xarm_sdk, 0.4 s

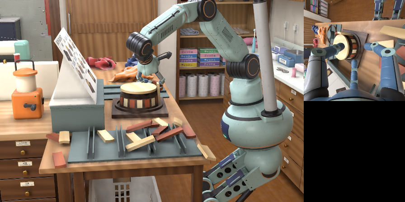R 381 167 215, -25 -70 -67, 24 63 -74, 56, tips 0 -36 146, 31 18 146, -31 18 147. Base. Camera 449 1831 633, -3 -95 -30, -100 3 0
arm.set_servo_cartesian([381.4, 166.6, 215.2, -132.1, 0.7, 159.8])
arm.set_gripper_position(336)
arm.move_thumb(0.0, -36.0, 146.3)
arm.move_index(31.1, 18.3, 146.5)
arm.move_middle(-31.3, 17.9, 146.8)
base.move(0.0, 0.0, 0.0)

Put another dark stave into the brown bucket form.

arm.set_servo_cartesian([387.1, 206.4, 182.4, -124.8, 1.0, 193.4])
arm.move_thumb(0.0, -36.1, 146.3)
arm.move_index(31.2, 18.4, 146.4)
arm.move_middle(-31.4, 17.9, 146.0)
